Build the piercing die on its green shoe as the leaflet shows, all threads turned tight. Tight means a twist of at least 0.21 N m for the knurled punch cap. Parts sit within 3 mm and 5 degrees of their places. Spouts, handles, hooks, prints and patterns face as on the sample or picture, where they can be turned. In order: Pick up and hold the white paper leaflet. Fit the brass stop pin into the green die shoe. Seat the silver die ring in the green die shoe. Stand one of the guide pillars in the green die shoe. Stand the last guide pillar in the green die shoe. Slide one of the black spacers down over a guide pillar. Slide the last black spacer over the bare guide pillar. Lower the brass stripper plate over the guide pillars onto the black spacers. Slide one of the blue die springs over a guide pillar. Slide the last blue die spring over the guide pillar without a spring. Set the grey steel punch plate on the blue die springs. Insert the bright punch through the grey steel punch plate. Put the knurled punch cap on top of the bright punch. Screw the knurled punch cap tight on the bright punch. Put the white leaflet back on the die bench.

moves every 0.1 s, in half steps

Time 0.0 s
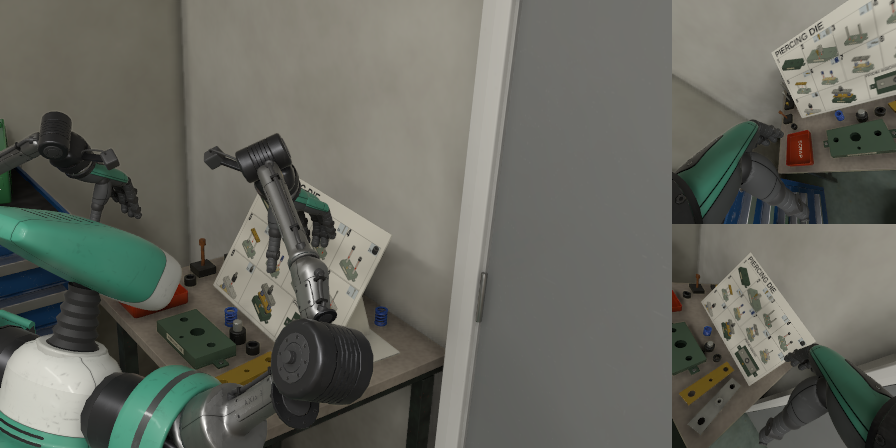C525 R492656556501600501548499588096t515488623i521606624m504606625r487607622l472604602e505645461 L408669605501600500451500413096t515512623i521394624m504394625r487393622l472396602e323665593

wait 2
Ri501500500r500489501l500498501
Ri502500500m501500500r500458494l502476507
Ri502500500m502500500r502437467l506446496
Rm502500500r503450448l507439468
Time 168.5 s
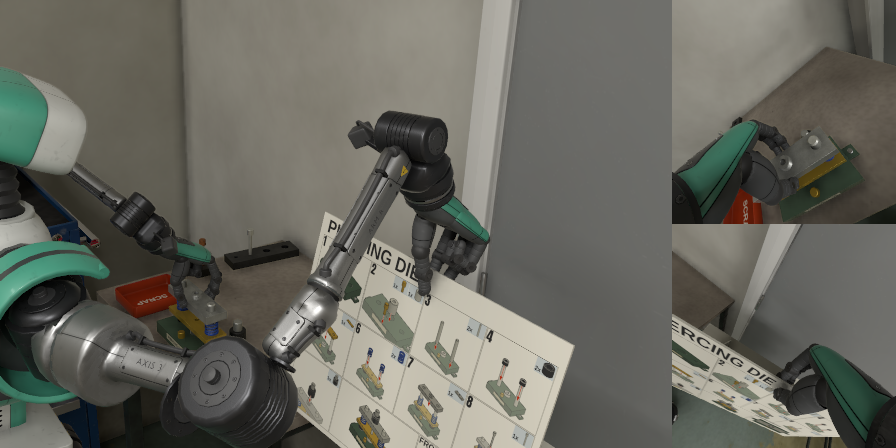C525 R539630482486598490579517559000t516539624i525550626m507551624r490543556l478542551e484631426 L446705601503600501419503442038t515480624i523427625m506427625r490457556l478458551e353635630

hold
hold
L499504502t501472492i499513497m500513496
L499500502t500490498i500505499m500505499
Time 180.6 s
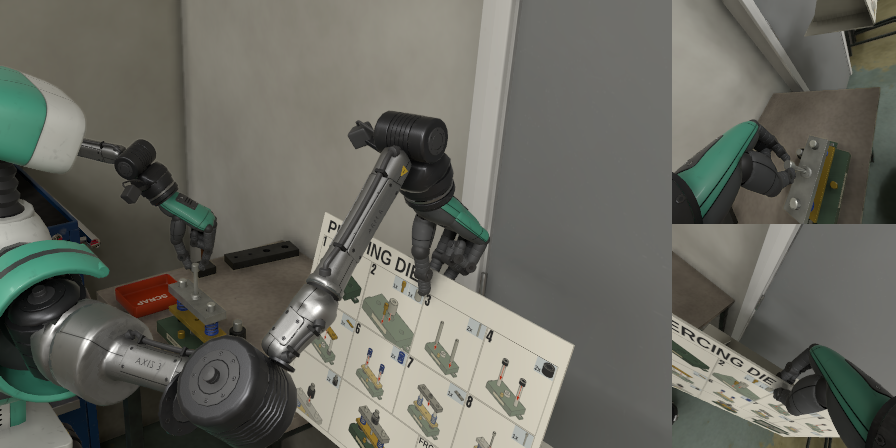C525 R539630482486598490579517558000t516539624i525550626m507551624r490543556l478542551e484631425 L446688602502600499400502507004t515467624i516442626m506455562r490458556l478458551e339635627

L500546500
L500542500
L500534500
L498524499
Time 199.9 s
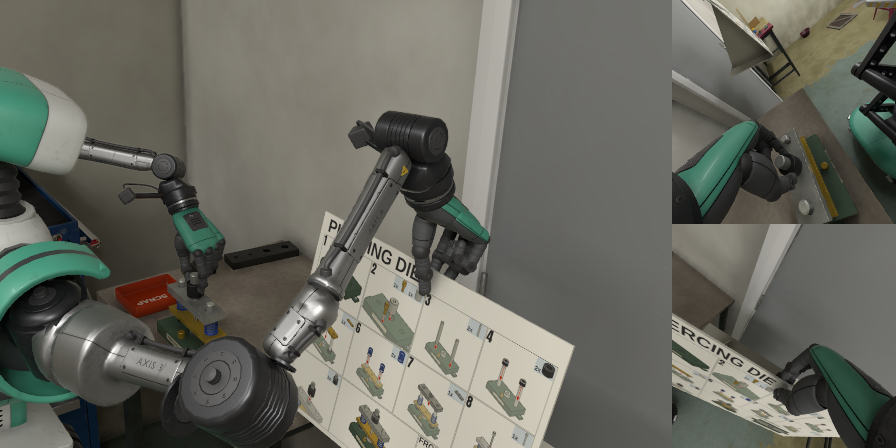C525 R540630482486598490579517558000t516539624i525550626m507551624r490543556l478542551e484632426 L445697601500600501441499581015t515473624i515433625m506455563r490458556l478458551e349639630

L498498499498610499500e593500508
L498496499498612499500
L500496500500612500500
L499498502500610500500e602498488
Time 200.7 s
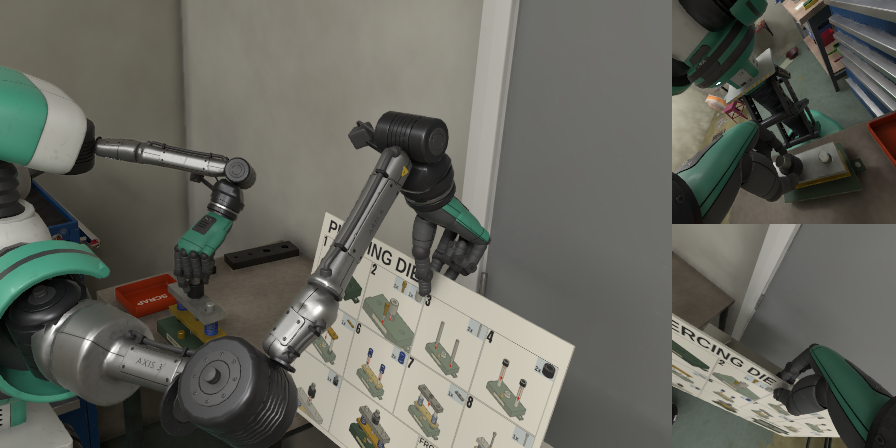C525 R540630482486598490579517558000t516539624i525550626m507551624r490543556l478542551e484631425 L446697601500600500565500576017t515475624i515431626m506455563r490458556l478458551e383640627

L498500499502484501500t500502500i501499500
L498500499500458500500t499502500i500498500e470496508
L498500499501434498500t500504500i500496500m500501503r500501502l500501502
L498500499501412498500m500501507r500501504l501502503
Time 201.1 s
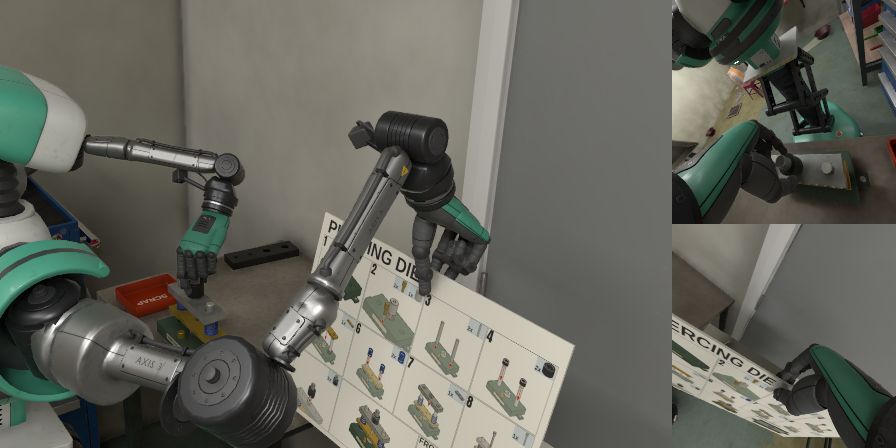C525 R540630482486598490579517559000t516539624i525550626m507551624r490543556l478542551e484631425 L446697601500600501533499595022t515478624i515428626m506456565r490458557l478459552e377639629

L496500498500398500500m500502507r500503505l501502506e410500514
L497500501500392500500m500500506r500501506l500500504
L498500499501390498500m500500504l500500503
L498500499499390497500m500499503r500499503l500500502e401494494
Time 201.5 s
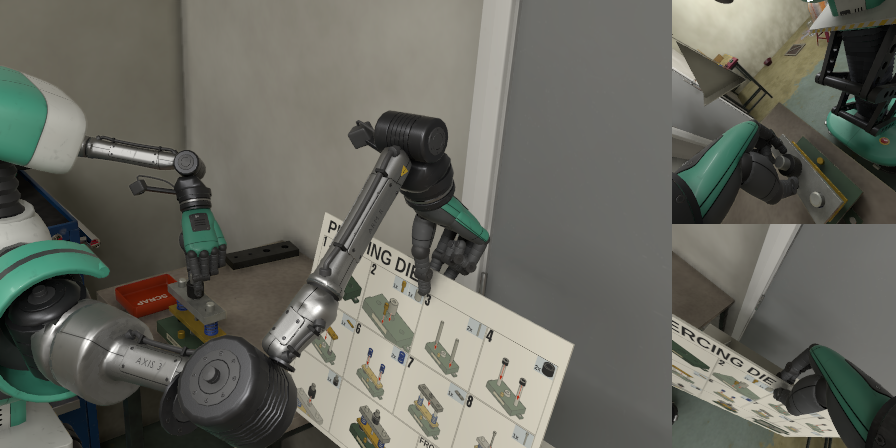C525 R539630482486598490579517558000t516539624i525550626m507551624r490543556l478542551e484631425 L446698601499600502455498589023t515480624i515426626m506457572r490460564l478460557e358640631

L498498499499394497500r500500502
L498498499501400498500m500500501r500500502l500500501
L499500497501406498500l500500501
L501500498501412498500
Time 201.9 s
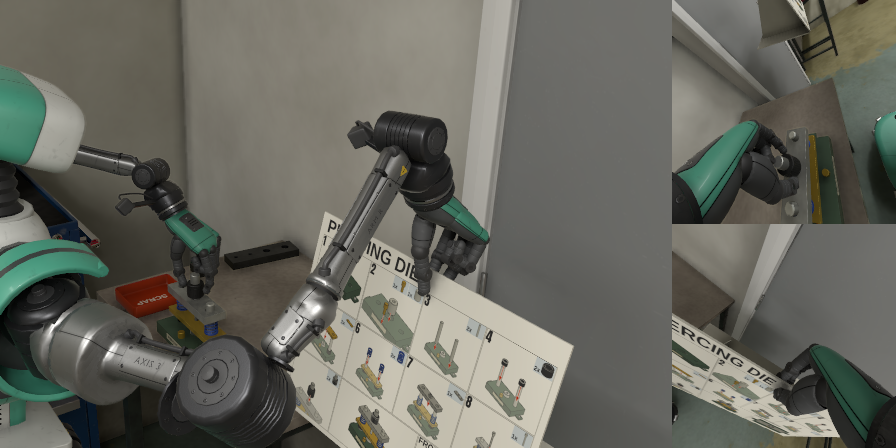C525 R539630482486598490579517558000t516539624i525550626m507551624r490543556l478542551e484631425 L445697601499600501407499537024t515480624i515426626m506457574r490460566l478460559e343639629

L500498500501414498500
L497500501501414498500l501501501
L499500502501410498500
L502498501501404498500
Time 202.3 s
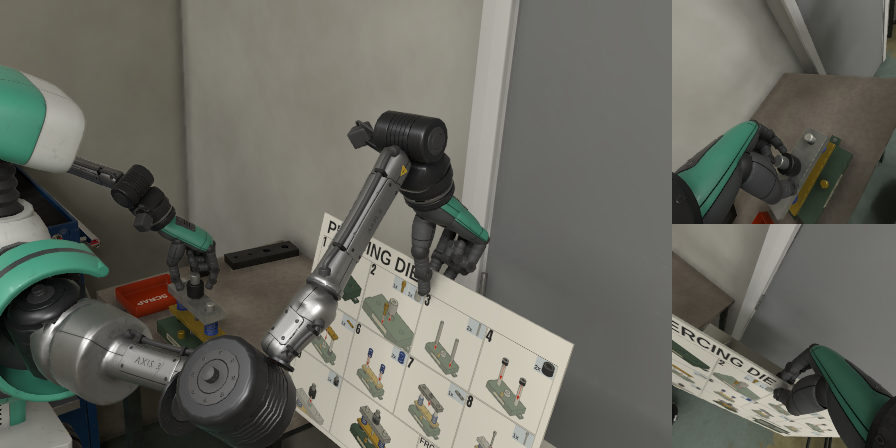C525 R539630482486598490579517558000t516539624i525550626m507551624r490543556l478542551e484631425 L445697601500600500403500474024t515480624i515426626m506457574r490460566l479461560e342639628

L501498503503398499500
L501498503503394499500t500497500i499503500
L499498502502390501500t500495500i499505500e617496509
L500500500502394501500t500495500i500506500
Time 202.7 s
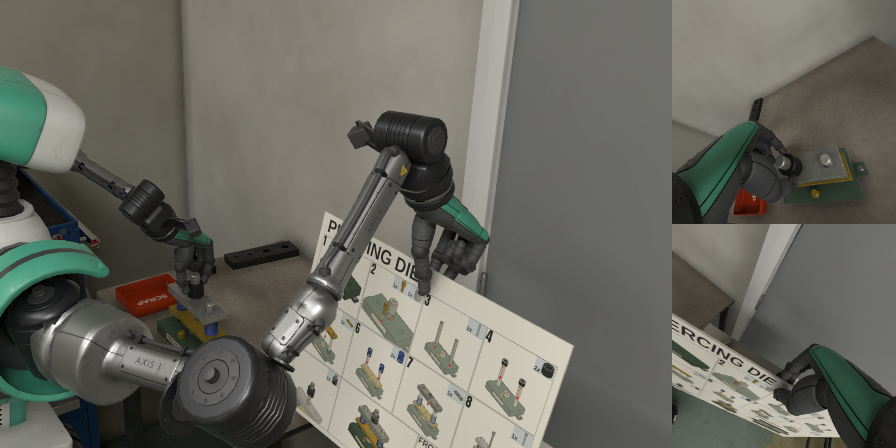C525 R539630482486598490579517558000t516539624i525550626m507551624r490543556l478542551e484631425 L445697601501600500450500413019t515477624i515429626m507457574r490460566l479461560e360639631

L500498500502412501500t500496500i500506500
L498498499502436501500t500501500i500506500e574494488
L497500501501464503500t501497499i500504499
Lt502490498i502509497m500500499r500500498l500500498
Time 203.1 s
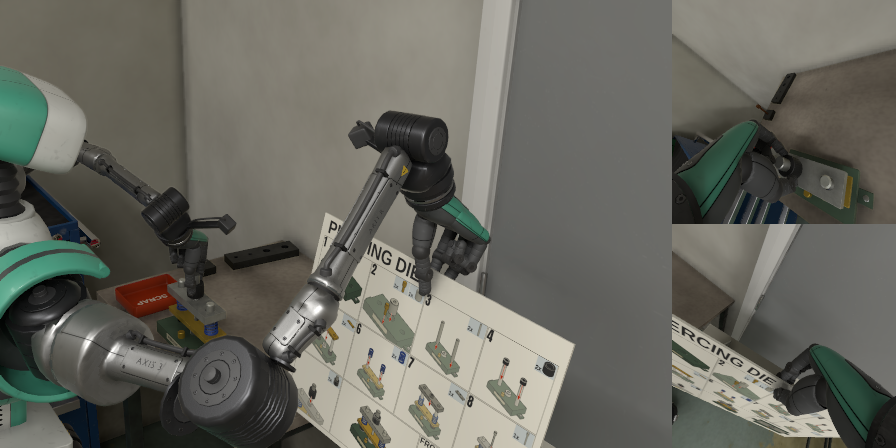C525 R540630482486598490579517559000t516539624i525550626m507551624r490543556l478542551e484631425 L446697601501600501488501401017t514477624i515433626m507457574r490460566l479461560e376638629

Lt502483496i502514496m500500497r500500497
L498498499t502481495i502516495l501500497
L498498499500504500500m500500497r500500497
L498498499500526500500m500500497r500500497l501499497
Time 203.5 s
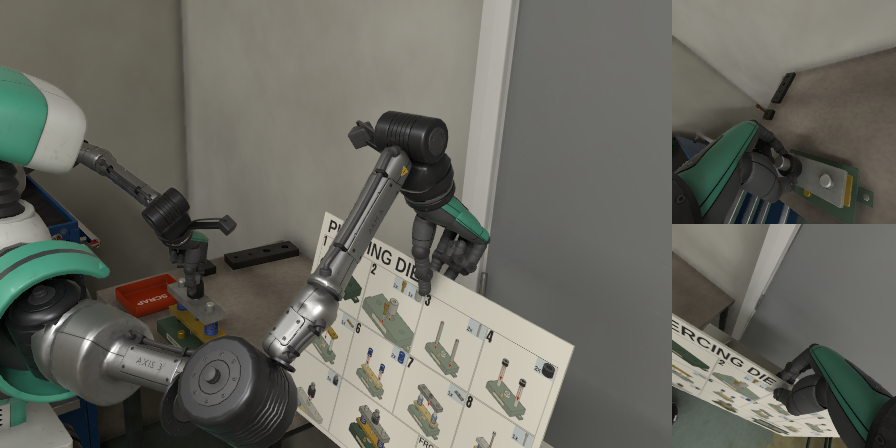C525 R540630482486598490579517558000t516539624i525550626m507551624r490543556l478542551e484631425 L446698601500600501484501401014t514474624i515434625m507457570r490460562l479461557e376638629

L497498501500554500500m500500497r500500497
L497498501500582500500i503516495m500500497r500500497l500500498e415490507
L498498499499602502500m500500497r500500497l500500498
L498498499497610501500
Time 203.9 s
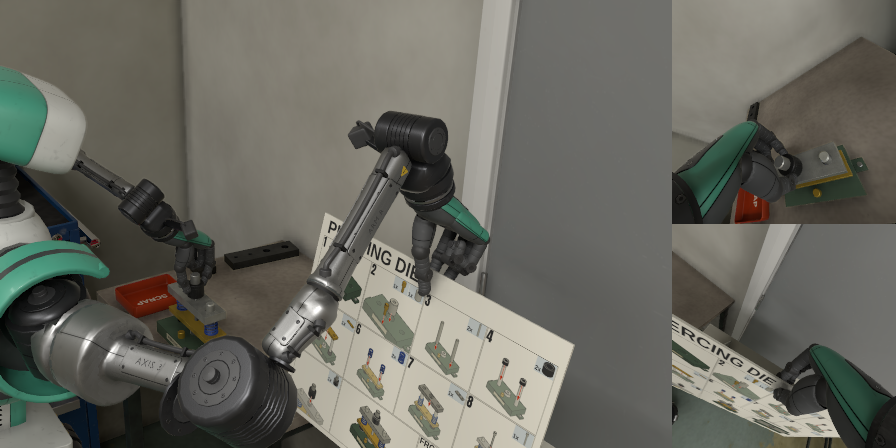C525 R539630482486598490579517559000t516539624i525550626m507551624r490543556l478542551e484631425 L446697601499600501429500430014t515474624i515434625m507456566r490460559l479460553e359637631

L498500499498610499500m500500497r500499498l500499498
L498500499498602499500
L496500498498594499500
L497500497498590499500i502517495m500499498r499499499l500499499e468494492
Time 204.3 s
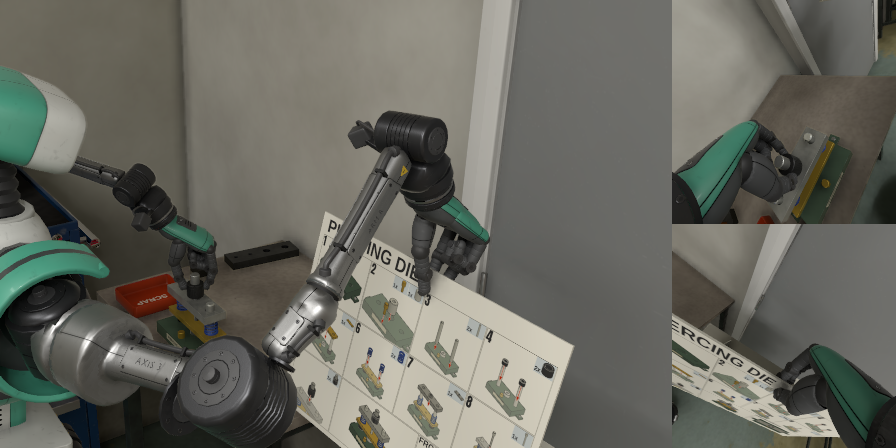C525 R539630482486598490579517558000t516539624i525550626m507551624r490543556l478542551e484631425 L445698601499600501400500496014t515474624i515433625m507456564r490459557l479459552e342640628

L498498499498588499500
L498498499497588501500
L498498499497590501500t501484496m500499500r500499499
L498498499498592499500
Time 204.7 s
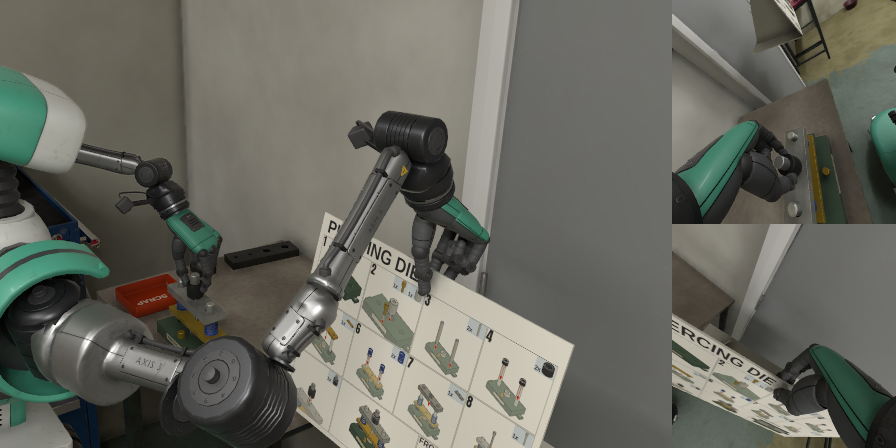C525 R539630482486598490579517558000t516539624i525550626m507551624r490543556l478542551e484631425 L445698601500600501418499557015t515474624i515433625m507455563r490458556l478459551e343639629

L498498499498598499500
L498496499498604499500
L500496500498610499500e592500507
L500496500500612500500
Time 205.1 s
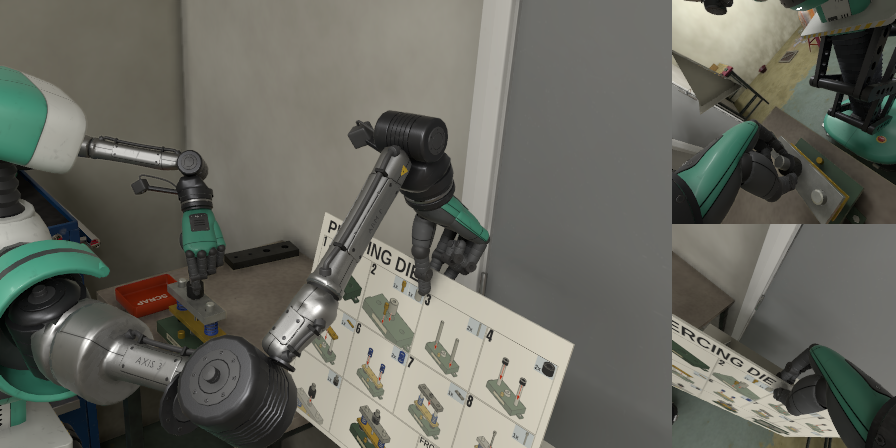C525 R539630482486598490579517558000t516539624i525550626m507551624r490543556l478542551e484631425 L445698601500600501482499598015t515474624i515433625m507455563r490458556l478459551e359640631

L500496500500612500500
L500496500500610500500e601496487
L500496500502598501500t500491498i501509498
L499496502502578501500t499500500i500499500
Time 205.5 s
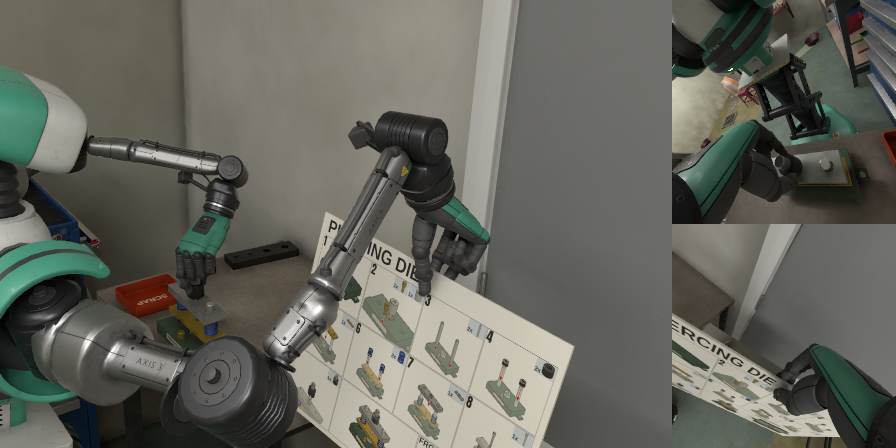C525 R540630482486598489579517558000t516539624i525550626m507551624r490543556l478542551e484631425 L446698601500600500554500584016t515474624i515433625m507455563r490458556l478459551e379640628

L497496501502546501500t500501500
L497498501502510501500t500502500i500499500
L498498499502478501500t499502500i500499500
L498500499503452499500t499502500i500498500e467496509
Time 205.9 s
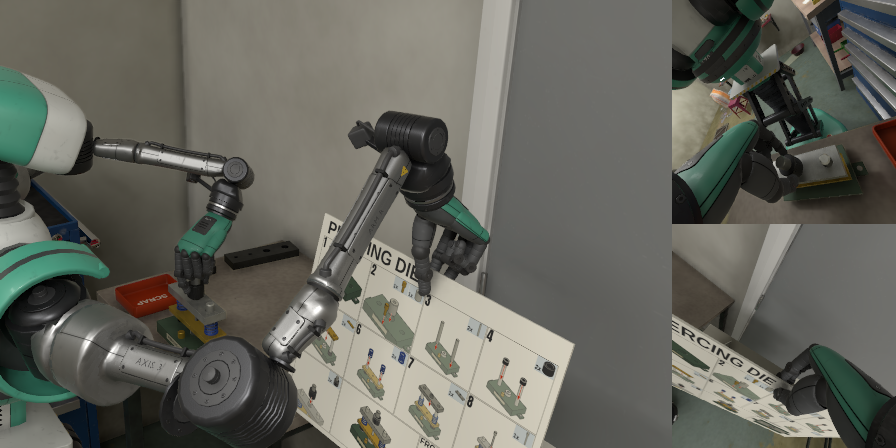C525 R539630482486598490579517559000t516539624i525550626m507551624r490543556l478542551e484631425 L446697601500600501555500583020t515477624i514431626m507455563r490458556l478459551e382640627

L497500501501430498500t500504500i501495500m500501504r500500503l500501502
L497500501501408498500t500503500i500496500m500502507r500501504l500502505
L496500498500396500500m500502507r500503505e408500513
L496500498500392500500i500499500m499500506r500501505
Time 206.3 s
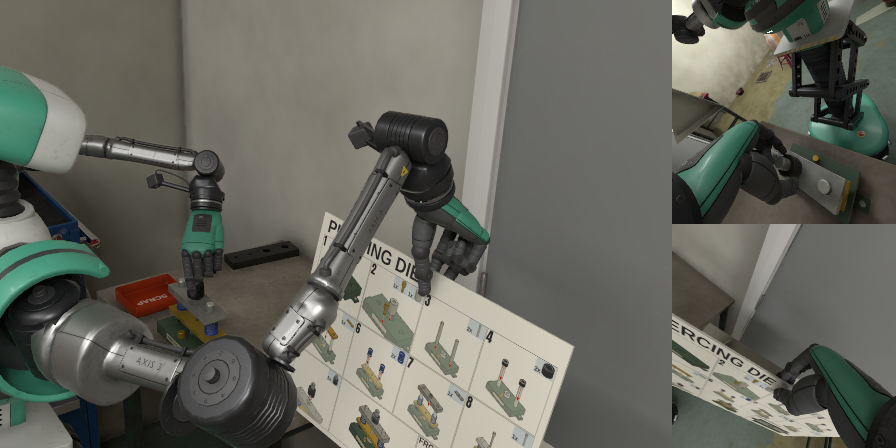C525 R539630482486598490579517558000t516539624i525550626m507551624r490543556l478542551e484631425 L445698601499600501490499600024t515480624i515426626m507457570r490460561l478461556e367640630

L498500499501390498500m499500505r500500504l501500502
L498500499501390498500m500500502r500499503e404494493
L498500499499394497500m500500502r500500502l501500502
L500498500500402496500r500500502l500500502
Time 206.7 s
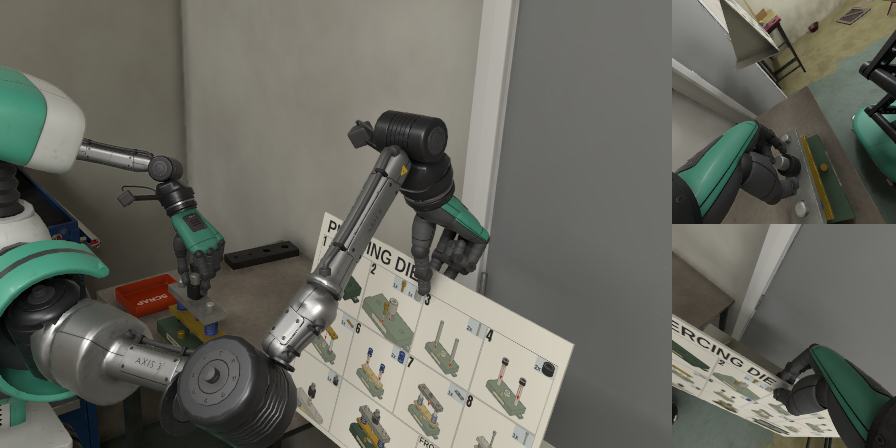C525 R539630482486598490579517559000t516539624i525550626m507551624r490543556l478542551e484631425 L445698601499600501422499563024t515480624i515426626m506457573r490459565l479461558e348639630

L500500500502408496500
L498500499501412498500l500500501
L500498500500414500500
L500500500500414500500
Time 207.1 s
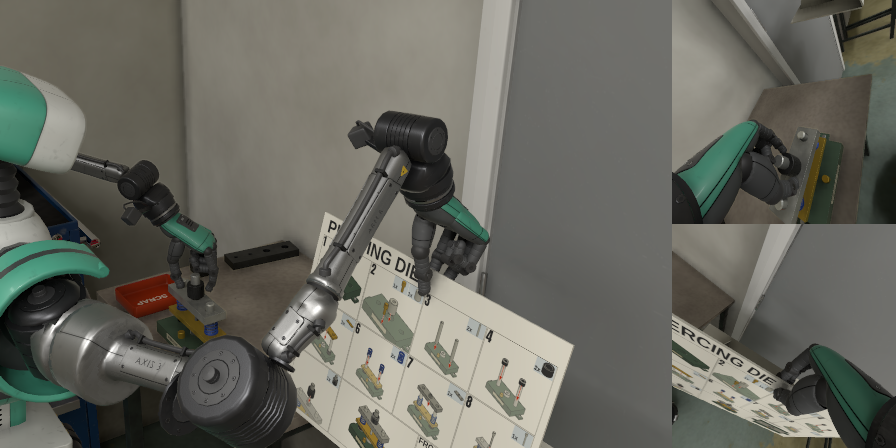C525 R539630482486598490579517558000t516539624i525550626m507551624r490543556l478542551e484631425 L445698601499600500400499504024t515480624i515426626m506457574r490459566l478461559e340639628

L500500500501410498500
L499498502503404499500
L501498503503396499500
L501498503503392499500t500496500i500505500
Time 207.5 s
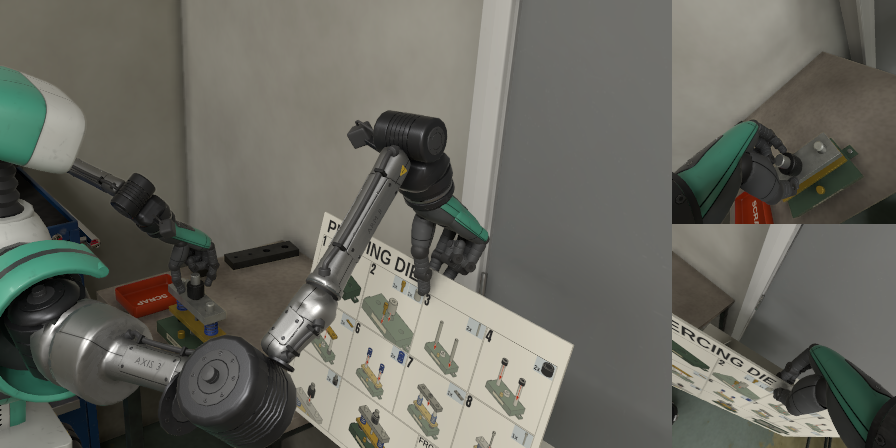C525 R539630482486598490579517558000t516539624i525550626m507551624r490543556l478542551e484631425 L445698601500600500423500436024t515480624i515426626m506457574r490459566l478461559e350639630

L500498500503390499500t500495500i500506500e620494507
L498500499502398501500t500495500i500506500
L500498500502418501500t500496500i500506500
L498498499501440503500t500501500i500506500e566494491
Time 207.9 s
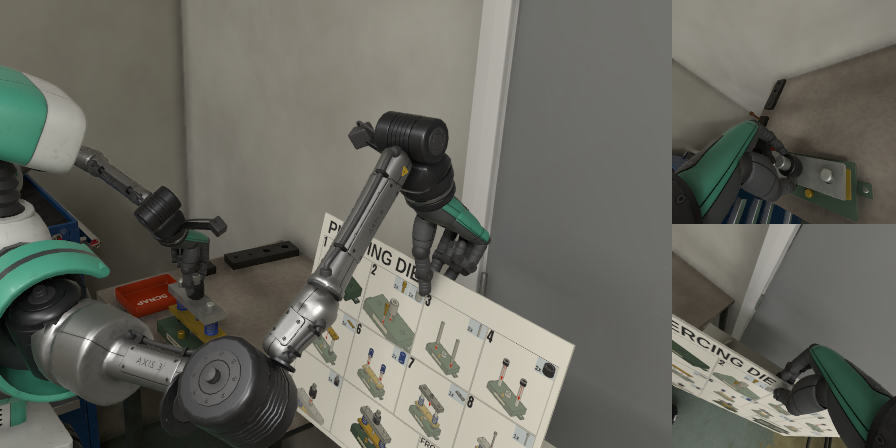C525 R540630482486598490579517558000t516539624i525550626m507551624r490543556l478542551e484631425 L446697601501600501479501402017t514476625i515432626m506457574r490459566l478461559e372640630

L497500501501468503500t501496499i500505499
Lt502489497i501511496m500500497r500500498l501500498
Lt503481495i502516494r500500497
Li502514496m500500497l501500497
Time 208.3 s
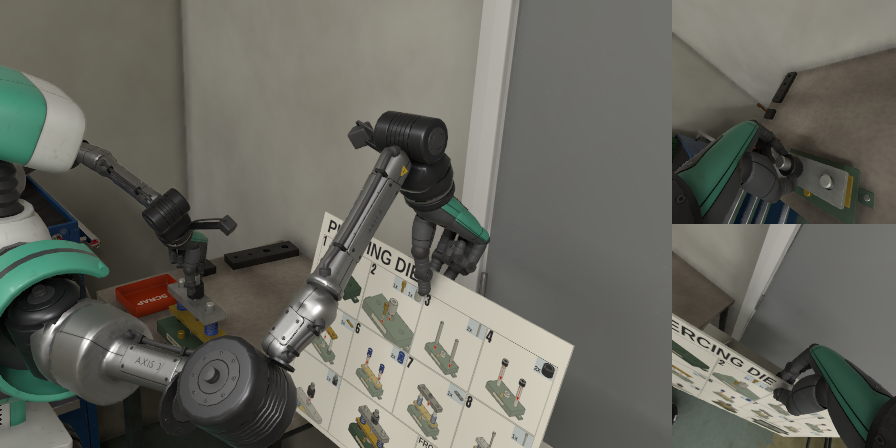C525 R539630482486598490579517558000t516539624i525550626m507551624r490543556l478542551e484631425 L445698601500600501488501401015t514475624i515434625m506457571r490459564l479461557e376638629

L498498499500508500500t502491499i501506499m500500497r500500497
L500498500500532500500t502493499m500500497r500500497l500500498
L499500502500560500500m500500497r500500497l500500498
L497500501497586501500m500500497r500500497l500499498e405492509
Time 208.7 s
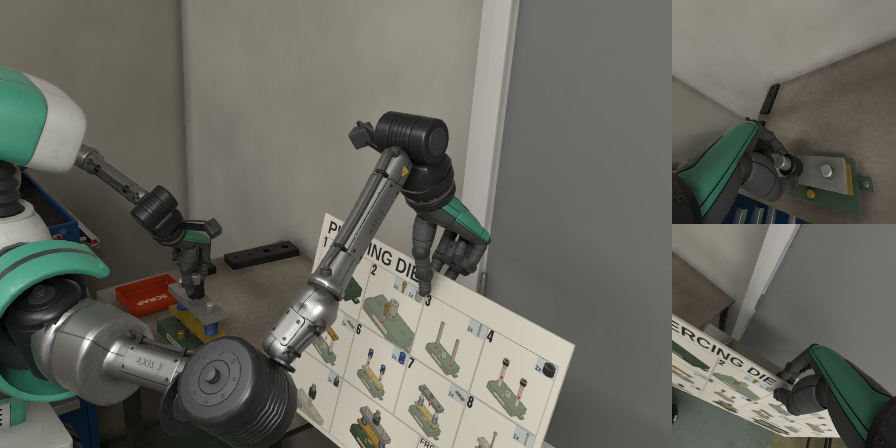C525 R540630482486598490579517559000t516539624i525550626m507551624r490543556l478542551e484631425 L446697601500600501458501409016t516475624i515433625m506457568r490460560l479461555e370638630

L498500499497604501500t500492498m500500497l500499498
L499500497500610500500t499490498i501510498m500500497r500499497l500499498
L497500497500610500500t499489497i502512497l500499498
L496500498497602501500t499488497i502514496m500499498e419504485
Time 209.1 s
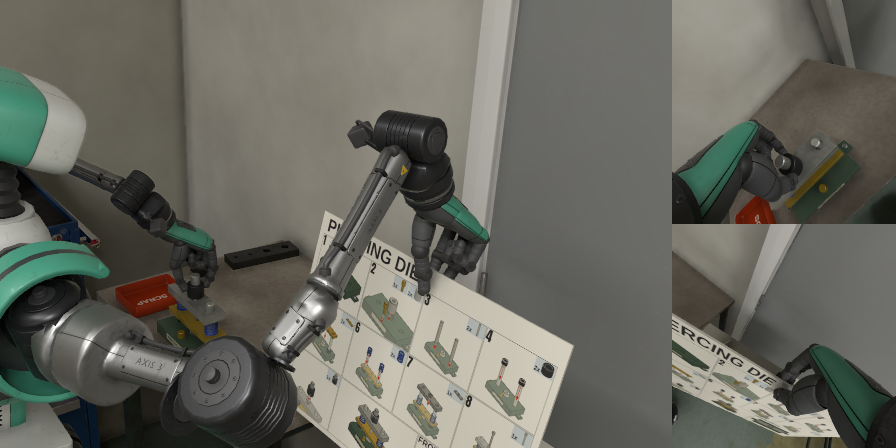C525 R539630482486598490579517559000t516539624i525550626m507551624r490543556l478542551e484631426 L445697601499600502406500467015t516474624i515432626m506456564r490459557l478459552e347639630

L498500499497594501500t500486496i503516495r499499499l500499499
L498500499498588499500t500485496i503518494l500499499
L498500499496586498500m500499499r500499499
L498500499496586500500t500485496i502517495r500499499
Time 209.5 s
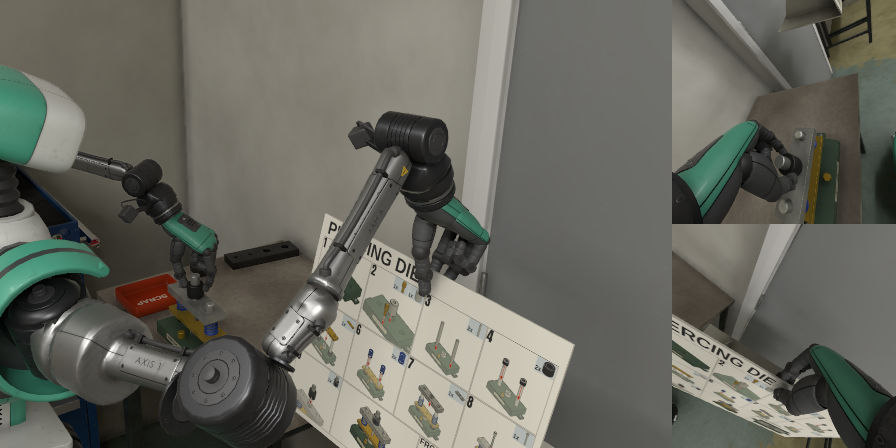C525 R540630482486598490579517558000t516539624i525550626m507551624r490543556l478542551e484631425 L446698601500600502405499531015t515474624i515433625m506455563r490458556l478458551e341639628

L496498498497590501500
L496498498498594499500e548496511
L498498499498600499500
L498496499500606500500
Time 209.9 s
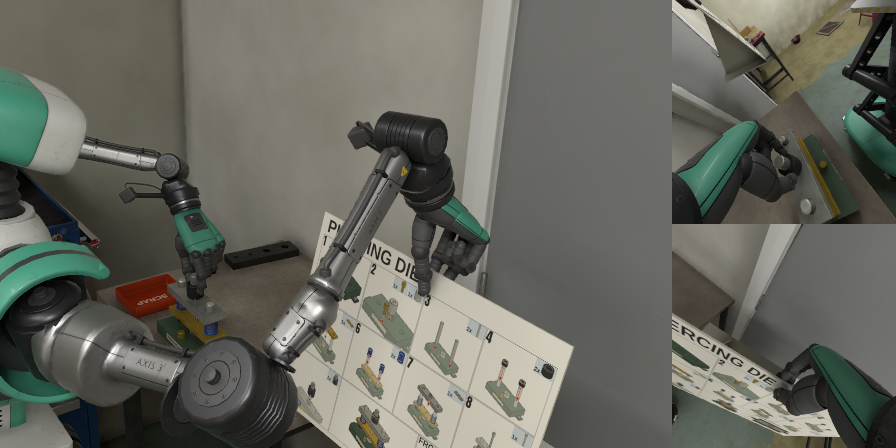C525 R539630482486598490579517558000t516539624i525550626m507551624r490543556l478542551e484632426 L445698601500600501448499585015t514474624i515433625m506455563r490457556l478458551e350639630

L498496499498610499500
L500496500497612501500e604500499
L500496500500612500500
L500496500502610501500t501486497i503515496e597494485
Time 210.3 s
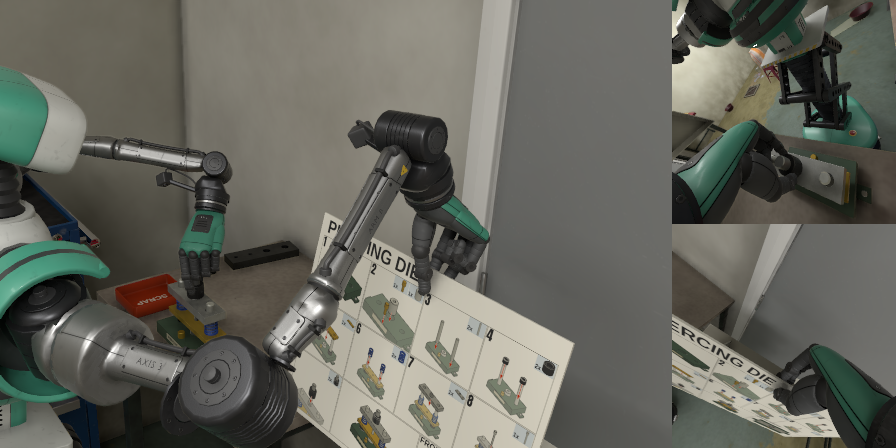C525 R539630482486598489579517558000t516539624i525550626m507551624r490543556l478542551e484631426 L445698601501600500527499596016t515474624i515433625m506455563r490457556l478458551e371640630

L498498499502594501500t500494499i501507499
L500496500502572501500t499500500i500499500
L499498502502538501500t499500500
L497500501502504501500t500501500i500498500
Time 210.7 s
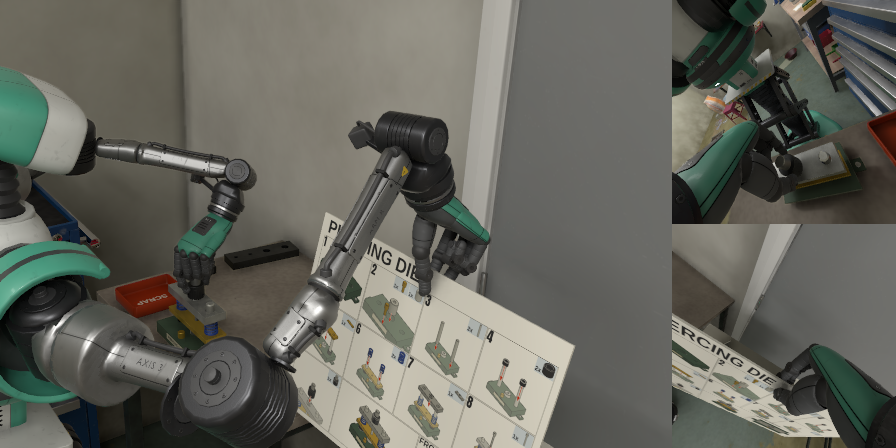C525 R540630482486598490579517558000t516539624i525550626m507551624r490543556l478542551e484631426 L446698601500600501564500576018t515476624i515431625m506455563r490457556l478458551e383640627

L497500501500472500500t500502500i500498500e482496505
L498500499501448498500t500504500i500497500
L497500501501424498500
L496500498500406500500i500498500m500501505r500501502l501502502e418500515
